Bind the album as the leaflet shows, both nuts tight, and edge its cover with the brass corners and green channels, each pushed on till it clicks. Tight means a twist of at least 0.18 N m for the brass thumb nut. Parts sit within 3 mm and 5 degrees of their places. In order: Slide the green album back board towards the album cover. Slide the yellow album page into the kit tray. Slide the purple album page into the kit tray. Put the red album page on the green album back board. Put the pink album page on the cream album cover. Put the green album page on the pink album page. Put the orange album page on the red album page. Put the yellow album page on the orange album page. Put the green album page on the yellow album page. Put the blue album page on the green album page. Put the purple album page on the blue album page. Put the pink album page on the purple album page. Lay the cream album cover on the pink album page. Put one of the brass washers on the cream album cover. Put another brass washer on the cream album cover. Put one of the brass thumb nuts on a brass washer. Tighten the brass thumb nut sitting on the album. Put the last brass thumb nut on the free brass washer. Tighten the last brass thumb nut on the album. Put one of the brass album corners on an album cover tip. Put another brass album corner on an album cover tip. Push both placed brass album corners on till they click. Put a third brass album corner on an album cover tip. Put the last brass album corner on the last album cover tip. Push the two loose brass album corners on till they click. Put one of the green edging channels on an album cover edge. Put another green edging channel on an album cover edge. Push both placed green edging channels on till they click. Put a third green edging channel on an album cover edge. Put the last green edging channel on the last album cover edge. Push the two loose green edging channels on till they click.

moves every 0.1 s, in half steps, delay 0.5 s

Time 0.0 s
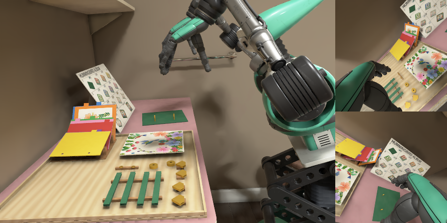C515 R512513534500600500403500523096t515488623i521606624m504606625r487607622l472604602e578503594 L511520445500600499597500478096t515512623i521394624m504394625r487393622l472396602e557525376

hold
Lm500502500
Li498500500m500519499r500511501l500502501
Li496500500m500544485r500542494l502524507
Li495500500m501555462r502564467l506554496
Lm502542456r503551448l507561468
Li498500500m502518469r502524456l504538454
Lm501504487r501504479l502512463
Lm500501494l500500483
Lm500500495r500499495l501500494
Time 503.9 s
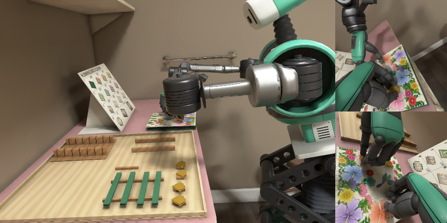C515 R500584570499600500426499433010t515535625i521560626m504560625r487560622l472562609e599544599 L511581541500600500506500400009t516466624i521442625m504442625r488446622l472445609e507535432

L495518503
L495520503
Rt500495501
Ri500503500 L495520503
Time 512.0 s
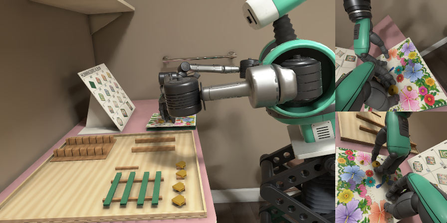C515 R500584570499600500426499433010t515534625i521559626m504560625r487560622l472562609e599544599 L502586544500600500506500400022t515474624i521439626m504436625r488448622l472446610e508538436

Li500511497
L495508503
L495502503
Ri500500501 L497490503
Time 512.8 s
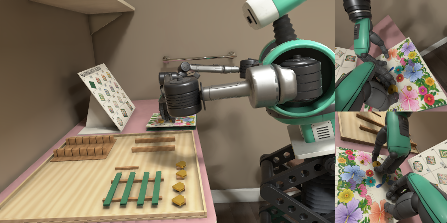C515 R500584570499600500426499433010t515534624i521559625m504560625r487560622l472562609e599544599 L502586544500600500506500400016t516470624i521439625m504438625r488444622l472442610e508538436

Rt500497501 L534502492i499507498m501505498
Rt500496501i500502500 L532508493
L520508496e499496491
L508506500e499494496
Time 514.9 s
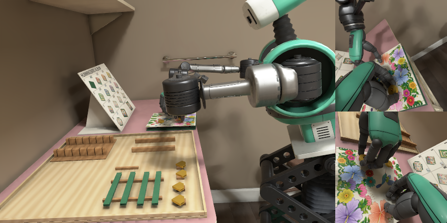C515 R500584570499600500426499433010t515534624i521559625m504560625r487560622l472562609e599544599 L512583541500600500506500400017t515471624i520439625m504438625r488444622l472442610e507536432

L497504501t500487496i500507498
hold
L499504504
Ri500501500
Rt500495501 L496504505
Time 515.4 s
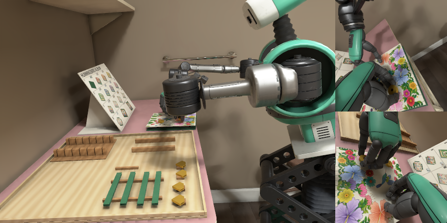C515 R500584570499600500426499433010t515535624i521560625m504560625r487560622l472562609e599544599 L511583541500600500506500400017t515471624i520439625m504438625r488444622l472442610e507536432

hold
L495504503
Ri500500501
Rt500494501
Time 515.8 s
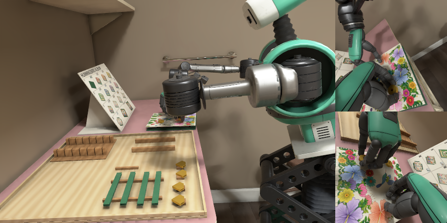C515 R500584570499600500426499433010t515535625i521560626m504560625r487560622l472562609e599544599 L512584541500600500506500400017t515470624i521439626m504438625r488444622l472442610e507536432

L497504503
L497508503
hold
Rt500496501 L497506503
Rt500497501
hold
Ri500503500
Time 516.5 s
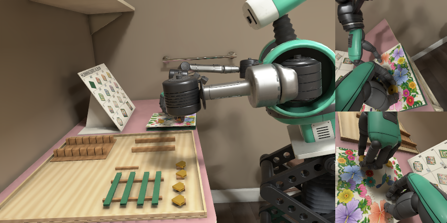C515 R500584570499600500426499433011t515533624i521558625m504560625r487560622l472562609e599544599 L511584541500600500506500400017t515470624i521439626m504438625r488444622l472442610e507536432

Lt500493499i500503499m500503499
Lt501500500i500500501m500501500
Rt500497502i500502501 Lt500501500i500499500m500499500r500499500l500499500
Lt500501500i500498500m500498500r500498500l500498500
Lt500502500i500498500m500497500r500497500l500497500
Lt500502500i500497500m500497500r500496500l500496500
Rt500495501 Lt500508500i500490500m500492500r500488500l499489500
Lt500512500i500486499m500488500r500482500l500485500
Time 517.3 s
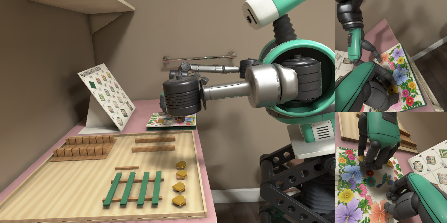C515 R500584570499600500426499433010t515535624i521560625m504560625r487560622l472562609e599544599 L512584541500600500506500400019t515472624i521438626m504437625r488444622l472442610e507536432

Ri500501500 Lt500509500
Rt500495501i500501501 Lr500490500l501489499
Rt500495501
hold
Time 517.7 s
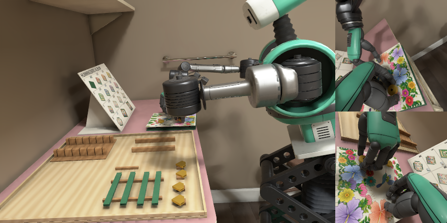C515 R500584570499600500426500433009t515535625i521560626m504560625r487560622l472562609e599544599 L512585541500600500506500400024t515474624i521436626m504434625r488440622l472438610e507537432

Rt500495501
hold
hold
Rt500496501
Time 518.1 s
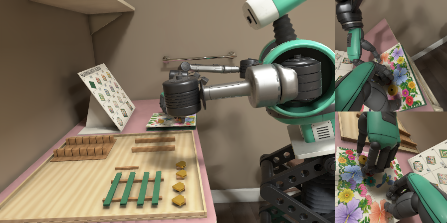C515 R500584570499600500426499433010t515534624i521560625m504560625r487560622l472562609e599544599 L512584541500600500506500400046t515484624i521423625m504423625r488423622l472422609e507537432

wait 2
L485506483
Rt500497501i500503500 L476508463
L493506470501502498500
L516506490
Ri500502501 L529506501i500507500
L535506503i500509500
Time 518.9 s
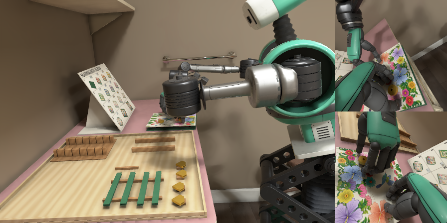C515 R500584570499600500426499433010t515534624i521559625m504560625r487560622l472562609e599544599 L511584541500600500506500400047t515484624i521422625m504422625r488422622l472420609e507537432

L539506502i500507500m501505499e498492506
L536504505498500499500i500502500m501508499
L521504519i500499500m500508499
L499504531i500498500m500503500r501507499
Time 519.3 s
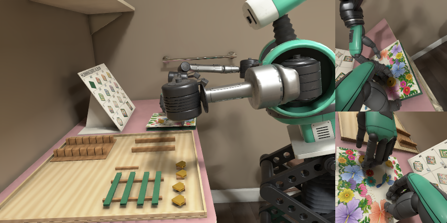C515 R500584570499600500426499433010t515535624i521560625m504560625r487560622l472562609e599544599 L511585536500600501506501400051t515484624i521417625m504419626r488422622l472420609e507538426

L464504527i500498500m500499500r501506499
R503538505 L438502510r500501500
L443502486
L465504470
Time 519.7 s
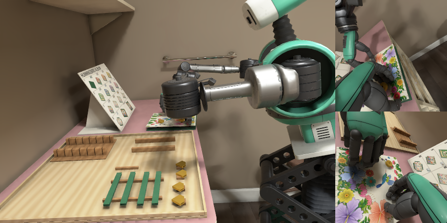C515 R500584570499600500426499433010t515534624i521560625m504560625r487560622l472562609e599544599 L519585537500600500506500400046t515484624i521424625m504423625r487418622l472420609e506536429

Rt500496502 L497504476r500499500
L518504491
L529506501i500507500
L535506503i500509500e501492504
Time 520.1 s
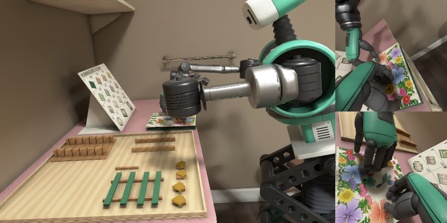C515 R500584570499600500426499433010t515534624i521560625m504560625r487560622l472562609e599544599 L510585539500600500506500400047t515484624i521422625m504422625r488423622l472420609e507537430

Ri500501501 L539506502i500508499m501506499
L538504506i500502500m501509499
Rt500494501 L523504520i500499500m501509499
L501504530i500497500r502507499
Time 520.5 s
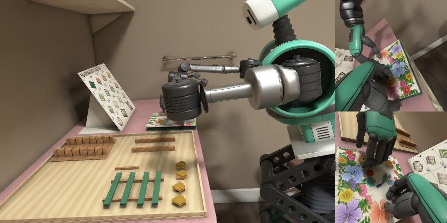C515 R500584570499600500426499433009t515535625i521560626m504560625r487560622l472562609e599544599 L512585536500600501506501400052t515484624i521418626m503417626r488422622l472420609e506538426

L464504527m500499500r501506499
Ri500502500 L438504510i500499500r500501500
L443502486
L465502470
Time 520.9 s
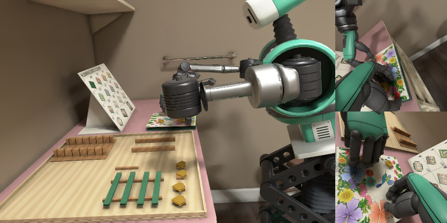C515 R500584570499600500426499433009t515535625i521559626m504560625r487560622l472562609e599544599 L519585537500600500506500400045t515484624i521424625m504424625r487418622l472420609e507537429

L496504478
L517504493e499494489
L529504501i500507500e498492499
Rt500494501 L537504503i500508500e499494502
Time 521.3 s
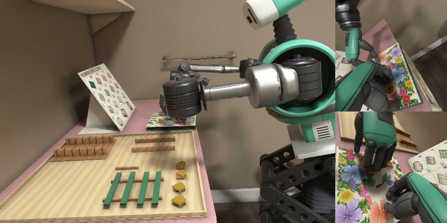C515 R500584570499600500426499433010t515534624i521559625m504560625r487560622l472562609e599544599 L510585539500600500506500400047t515484624i521422625m504423625r488423622l472420609e507537430

L541506502i500508500
L536504505i500502500m501508499
L524506518i500499500m501508499
L503504530r502506499
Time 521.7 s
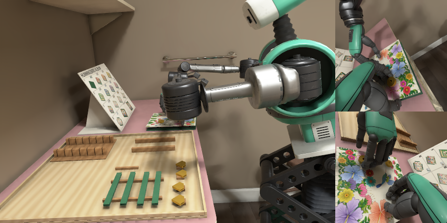C515 R500584570499600500426499433010t515535624i521560625m504560625r487560622l472562609e599544599 L512585536500600501506501400051t515484624i521418626m503418626r488422622l472420609e507537426

L467504525m500500501r501505499
Ri500502501 L438502510i500499500m500498500r500501500
L443502486
L465502470
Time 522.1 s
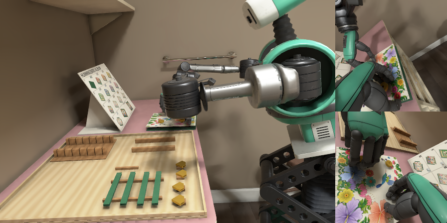C515 R500584570499600500426499433010t515534624i521559625m504560625r487560622l472562609e599544599 L519585537500600500506500400046t515484624i521424626m504423625r487418622l472420609e507537428

L496504478
L517504493e499494489
Rt500496501 L529504501i499507499e498492499
Rt500496502i500503501 L535504503i500509499e499496502
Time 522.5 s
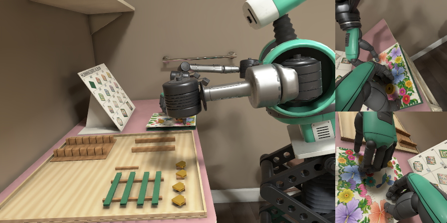C515 R500584570499600500426499433010t515534624i521559625m504560625r487560622l472562609e599544599 L510585539500600500506500400047t515484624i521423626m504423625r488422621l472420609e507537430

L541506502i500508499m501505500e499500504
L538504506i500503500m501508499
L524506518i500499501m500509499
Rt499495501 L501504530i500498501m500504500r502507499
